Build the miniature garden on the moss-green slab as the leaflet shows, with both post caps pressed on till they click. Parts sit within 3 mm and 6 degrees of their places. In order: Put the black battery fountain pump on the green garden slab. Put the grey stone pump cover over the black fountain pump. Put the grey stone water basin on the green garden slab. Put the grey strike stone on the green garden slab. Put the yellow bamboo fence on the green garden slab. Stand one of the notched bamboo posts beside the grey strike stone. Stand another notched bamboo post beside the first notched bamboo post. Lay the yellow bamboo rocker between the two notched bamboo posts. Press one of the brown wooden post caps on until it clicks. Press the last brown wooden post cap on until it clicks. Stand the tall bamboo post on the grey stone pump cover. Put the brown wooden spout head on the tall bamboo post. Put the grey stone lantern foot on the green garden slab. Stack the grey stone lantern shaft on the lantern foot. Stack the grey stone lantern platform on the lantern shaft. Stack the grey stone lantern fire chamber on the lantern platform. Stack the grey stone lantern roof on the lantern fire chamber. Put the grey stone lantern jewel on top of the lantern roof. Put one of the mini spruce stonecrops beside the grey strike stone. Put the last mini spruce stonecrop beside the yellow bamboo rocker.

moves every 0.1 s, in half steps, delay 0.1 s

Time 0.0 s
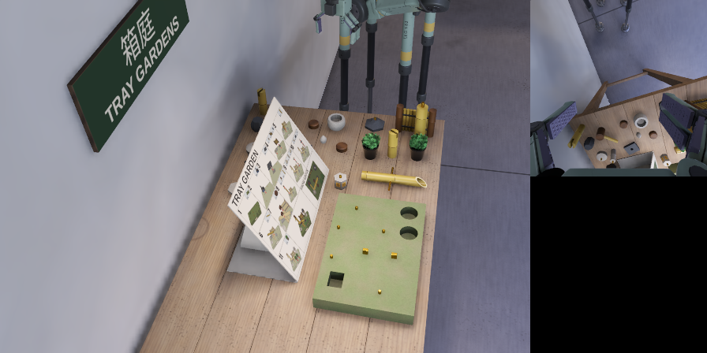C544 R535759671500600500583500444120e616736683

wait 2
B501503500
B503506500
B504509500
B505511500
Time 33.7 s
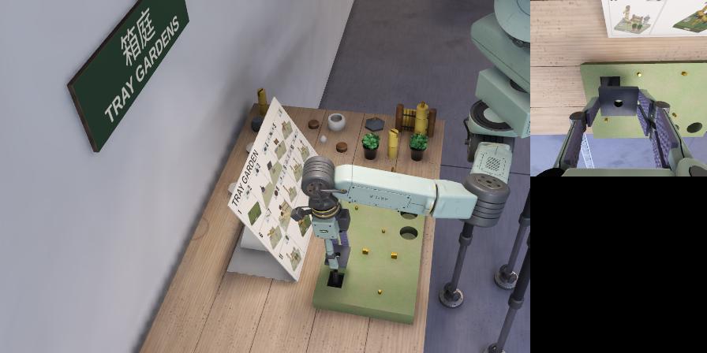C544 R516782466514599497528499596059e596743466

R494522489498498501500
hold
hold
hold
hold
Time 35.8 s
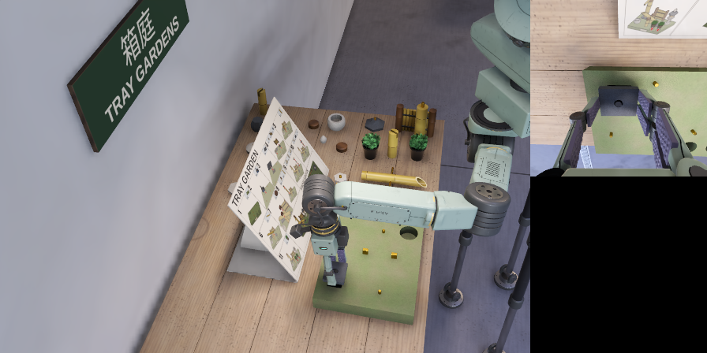C544 R515792463511599494527503596059e597748463

R500510500498500507500
R500510500498500507500
R500510500497500505500
R500508500498500504500
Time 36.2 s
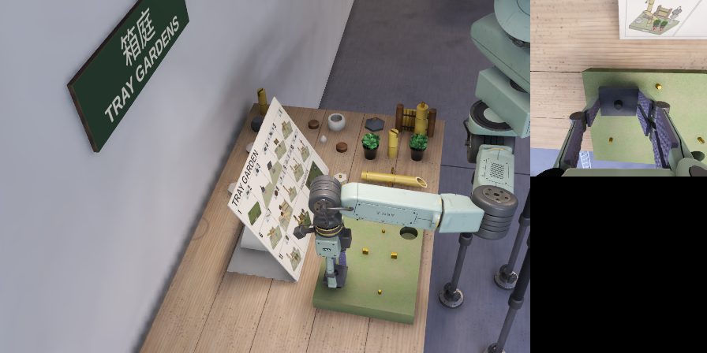C544 R515794463506600492526506596059e600749462

R500508500
R501506502
hold
R504500502
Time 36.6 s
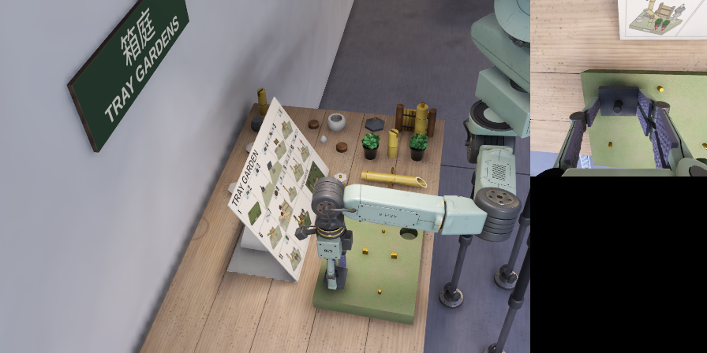C544 R515796463504600492526507596059e602750461

hold
R502500499502500496500
R499504498504500489500
R497508500506500485500
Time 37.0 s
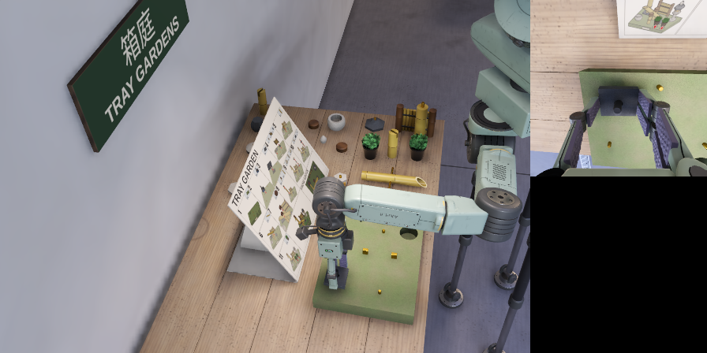C544 R516796463505600492526506596059e602750461

R497508500505500486500e473494511
R497506500504500492500e485488510
hold
Re500488503
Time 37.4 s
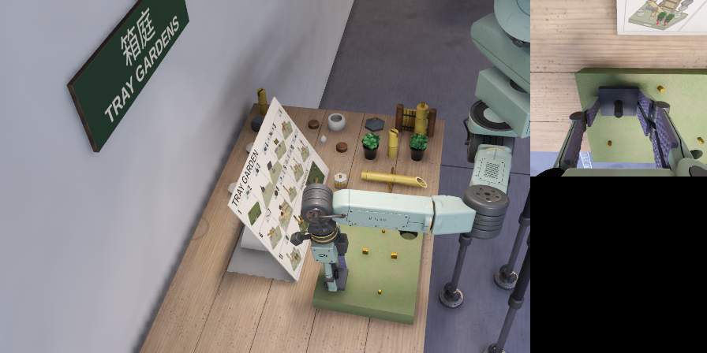C544 R515798463514599496527500596059e596749463

hold
hold
hold
R499502498500500500513
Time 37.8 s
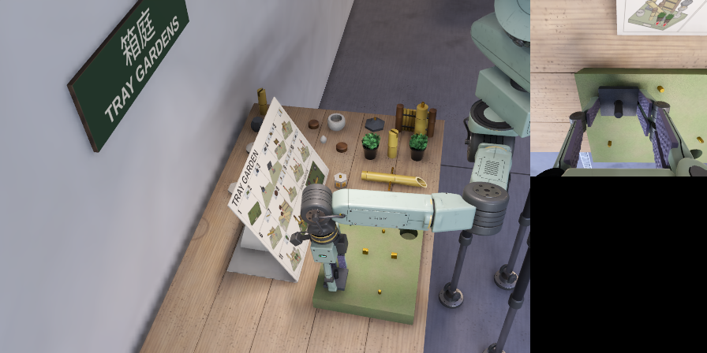C544 R515798463514599496527500596059e596747464

hold
hold
hold
hold
